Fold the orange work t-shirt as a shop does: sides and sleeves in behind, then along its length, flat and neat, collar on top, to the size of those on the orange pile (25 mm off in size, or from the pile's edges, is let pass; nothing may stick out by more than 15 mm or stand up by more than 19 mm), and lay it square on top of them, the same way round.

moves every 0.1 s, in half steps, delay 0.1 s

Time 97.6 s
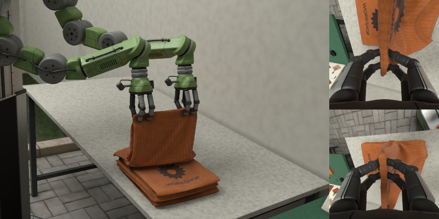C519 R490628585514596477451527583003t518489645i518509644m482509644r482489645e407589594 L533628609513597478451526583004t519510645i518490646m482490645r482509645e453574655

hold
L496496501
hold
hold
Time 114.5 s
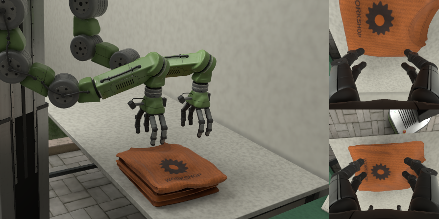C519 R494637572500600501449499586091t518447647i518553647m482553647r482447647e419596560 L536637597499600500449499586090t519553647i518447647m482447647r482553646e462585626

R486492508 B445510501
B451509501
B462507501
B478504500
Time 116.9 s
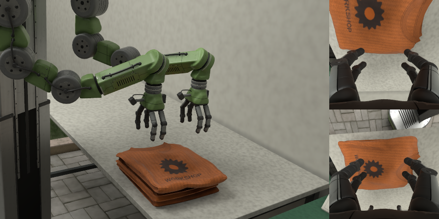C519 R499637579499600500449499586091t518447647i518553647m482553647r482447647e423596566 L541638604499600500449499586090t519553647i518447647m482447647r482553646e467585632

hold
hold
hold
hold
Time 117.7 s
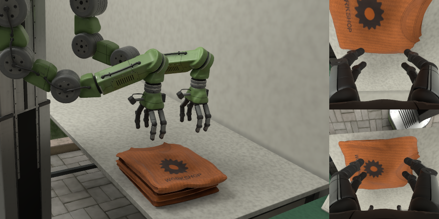C519 R497637579500600500449500586091t518447647i518553647m482553647r482447647e424596566 L540637604499600500449500586090t519553647i518447647m482447647r482553646e467585632

hold
Rt500503500i500498500m500496500r500503500 L498498499t500494500i500503500m500503500r500496500
Rt500509500i500492500m500491500r500509500 L506502498t500492500i500508500m500509500r500491500
R501502496t500511500i500489500m500489500r500511500 L513506501t500493500i500511500m500511500r500489500
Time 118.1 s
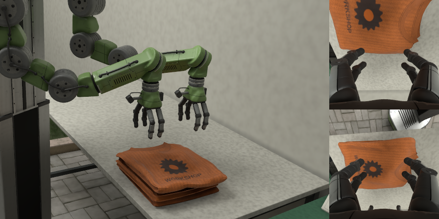C519 R496636580500600500449500586086t518450647i518551647m482550647r482449647e423596567 L538636605500600500449500586083t519548647i518450647m482450647r482550646e467584632

R499502496t500502500i500495500m500495500r500505500 L519510507t500498500i500505500m500505500r500495500
R495502497t500510499i500483499m500483499r500517499 L524514512499500498500i500505500m500504500r500496500
R493500498t500498500i500497500m500498500r500502500 L529522517
R491502498t500500499 L536526519t500498500
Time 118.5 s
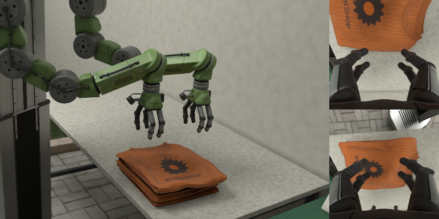C519 R496637579500600500449500586066t518458647i518540647m482539646r482461646e423597566 L543639606500600500449500586074t519546647i518456647m482456647r482544646e470585632

R493502496t500501500i500501500m500502500r500498500 L538532517t500496500
R495504495t500502500i500503500m500503500r500497500 L537538513t500499500i500502500m500502500r500498500
R496504495 L534544511t500494500i500511499m500511499r500489499
R495504495i500502500 L532546510t500498500i500500499m500501500r500499500
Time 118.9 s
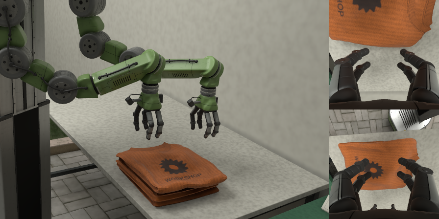C519 R495638579500600500449500586067t518459647i518541647m482541646r482459647e422597566 L553648610500600500449500586068t519543647i518460647m482460647r482540646e478585632

R492504494 L527552507i500498500m500498500r500502500
R492504494 L521554507t500501500
R495502495 L511552503
R495502495 L504548499
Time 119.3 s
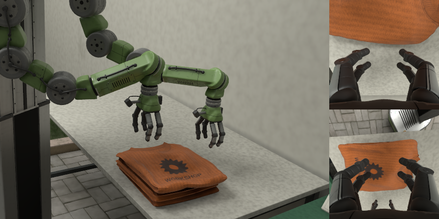C519 R495639578500600500449500586067t518458647i518542647m482542646r482458647e421598565 L558659612500600500449500586067t519542647i518459647m482458647r482542646e484586632

R495502495 L495542495
L488532493
R496500499 L486520493
R496500499 L488510495
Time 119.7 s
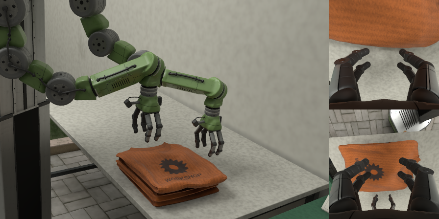C519 R494639577500600500449500586068t518458647i518542647m482542646r482458647e421598565 L557667611500600500449500586068t519542647i518458647m482458647r482542646e483588631

L491504496
L490500494
L485498492
L480498489
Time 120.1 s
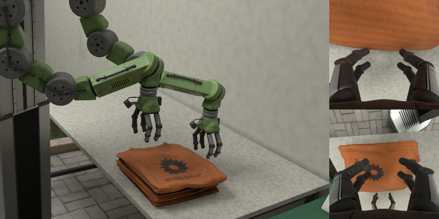C519 R494639577500600500449500586068t518458647i518542647m482542646r482458647e421599565 L555668610500600500449500586068t519542647i518458647m482458647r482542646e482589631

R496498499 L474498486
L469498484
L464498481
R496498499 L461498477
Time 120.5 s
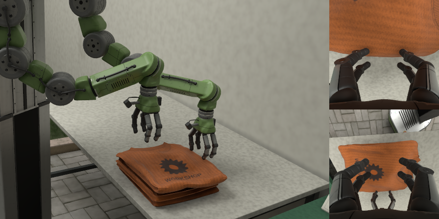C519 R494639577500600500449500586068t518458647i518542647m482542646r482458647e420599565 L549668607501600500449501586068t519542647i518458647m482458647r482542646e476592631

L461498477
R493500498 L459500478
R488500495 L459500478
R483498492 L459498478
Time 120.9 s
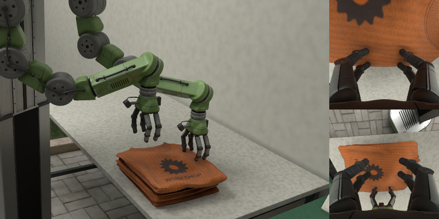C519 R493639577500600500449500586068t518458647i518542647m482542646r482458647e420599565 L542668603501600500449501586068t519542647i518458647m482458647r482542646e471594630

R478498489 L459498478
R474498486 L459498478
R468500482 L459500478
R464500481 L459498478
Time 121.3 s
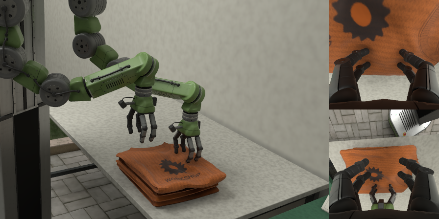C519 R488639574500600500449500586068t518458647i518542647m482542646r482458647e415600564 L533668597501600500449501586068t519542647i518458647m482458647r482542646e463597630

R461500479 L459500478
R461498477 L459498478
R461498479496500499500e461496492 L461498479e487504499
R461500479493500498500 L461500479e479514499
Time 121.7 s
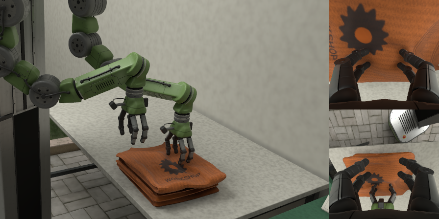C519 R480639570501600499449501586068t518458647i518542647m482542646r482458647e407601562 L525668593501600500449500586068t519542647i518458647m482458647r482542646e457598630

R462500481493500496500 L461500479e479512499
R464500481493500496500 L462500481
R464498483493500496500 L464498483
R464500483493500498500 L466500482
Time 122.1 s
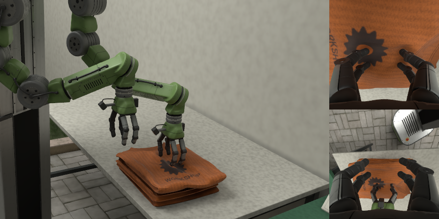C519 R473639565504600494449507586068t518458647i518542647m482542646r482458647e398602561 L518668589501600500449501586068t519542647i518458647m482458647r482542646e452600631

R467500484493500498500 L466500482
R469500484493502498500 L468496482
R469500484493502498500 L469492484
R471500485495500497500 L471484485
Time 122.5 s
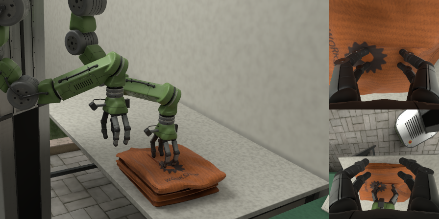C519 R467639562506599489450512586068t518458647i518542647m482542646r482458647e391603560 L511667585501600500449500586068t519542647i518458647m482458647r482542646e449600631

R478500489 L479474491
R489500497 L488466495
R499500502 L499460502
R505500505 L504460507
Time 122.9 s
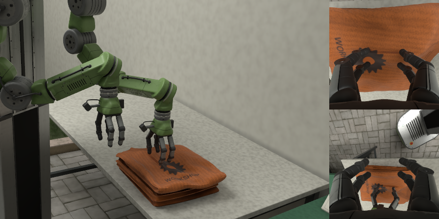C519 R464639560507599489450514585068t518458647i518542647m482542646r482458647e388603560 L508661584501600500449501586068t519542647i518458647m482458647r482542646e447598631

R508500508 L508460512
R511498509502500501500 L510458514
R513498509 L510460514
R513498509502500501500 L510462514
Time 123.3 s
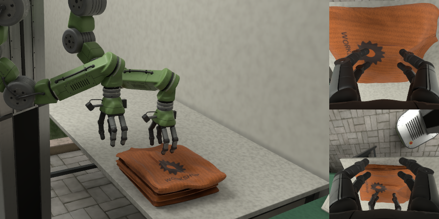C519 R467639562506599490450512586068t518458647i518542647m482542646r482458647e391603560 L511652586501600499449501586068t519542647i518458647m482458647r482542646e448596632

R513498511502500501500 L512466515
R518496512504500501500 L514468515
R520494513505500503500 L518468514
R521494515505500503500 L521468515
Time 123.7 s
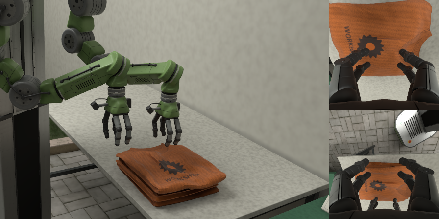C519 R471639564504600492450509586068t518458647i518542647m482542646r482458647e396602561 L514646589500600500449501586068t519542647i518458647m482458647r482542646e450593632

R523494517505500503500 L522470519
R525494516507500502500 L522472521
R525494516507500502500 L524472518
R523494515505500503500 L523476517
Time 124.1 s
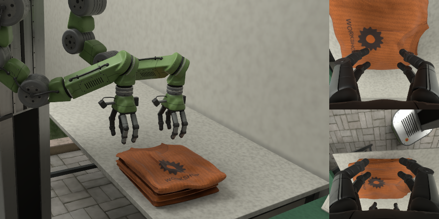C519 R476638568502600496450504586068t518458647i518542647m482542646r482458647e402600561 L519640593500600500449501586068t519542647i518458647m482458647r482542646e453590632

R520494513504500501500 L521482515
R515494510504500501500 L516486512
R510496508 L509490510
R505496505 L504494505
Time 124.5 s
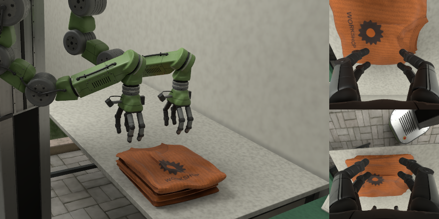C519 R480637570501600499450501586068t518458647i518542647m482542646r482458647e407599562 L523637596500600500449500586068t519542647i518458647m482458647r482542646e456588632

hold
Re500484500
hold
hold
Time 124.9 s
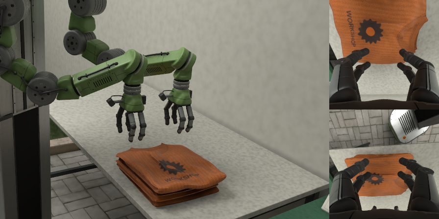C519 R480637570501600499450501586068t518458647i518542647m482542646r482458647e407598562 L523637596500600500449500586068t519542647i518458647m482458647r482542646e456588632

R498498501
hold
L498498501
L500498500
R499498502
hold
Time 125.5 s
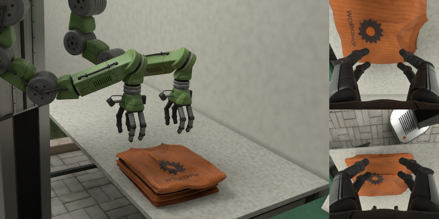C519 R481637571501600499450501586068t518458647i518542647m482542646r482458647e407598562 L524637596500600500449500586068t519542647i518458647m482458647r482542646e456588632

hold
L498500501
R499502504502500501500 L499502504
R503504510 L501504510
R505510517 L503510520
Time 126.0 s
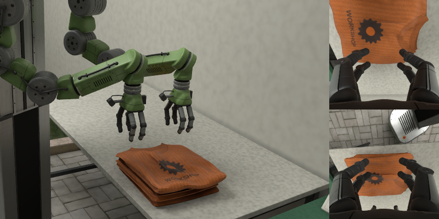C519 R481637571500600500449501586068t518458647i518542647m482542646r482458647e407598562 L524637596500600500449500586068t519542647i518458647m482458647r482542646e456588632

R507518527 L507518527
R512526536 L510526537
R513532542 L511534541
R513538542 L512540542
